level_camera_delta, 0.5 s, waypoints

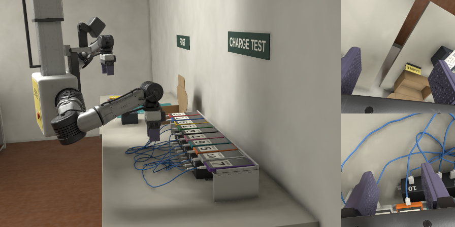R -80 422 1440, 0 100 0, -17 0 99, 60. L -368 265 2226, 0 100 0, -42 0 91, 94. Base. Camera 613, -1 23 97, 100 3 0

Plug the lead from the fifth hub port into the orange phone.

done
